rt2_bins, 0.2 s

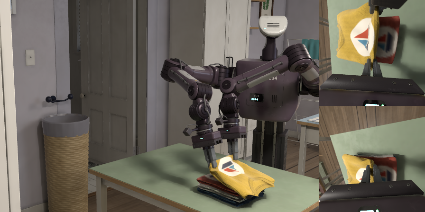R 587 -105 929, 12 31 -94, -34 -88 -33, 8. L 456 -55 929, 22 18 -96, -35 -90 -25, 7. Base. Camera 2127 333 1455, -90 -39 -19, -40 92 1

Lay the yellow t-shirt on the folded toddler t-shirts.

0 127 126 124 128 128 128 242 128 126 125 128 128 128 245 128 128 128
